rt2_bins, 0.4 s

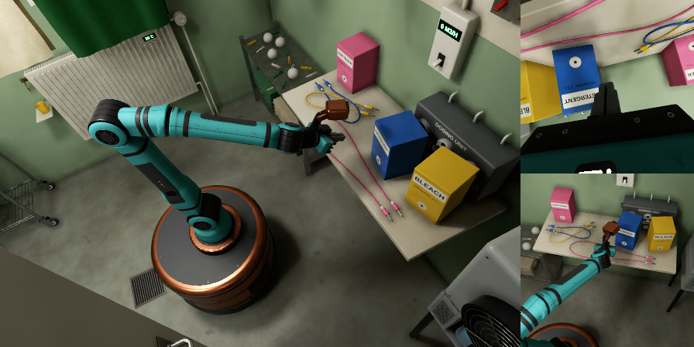R 662 -31 960, 81 24 -54, -27 96 2, 2. Base. Camera 434 -787 1888, -6 59 -80, 97 -15 -19

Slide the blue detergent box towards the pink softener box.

0 159 70 100 133 96 106 241 128 128 128
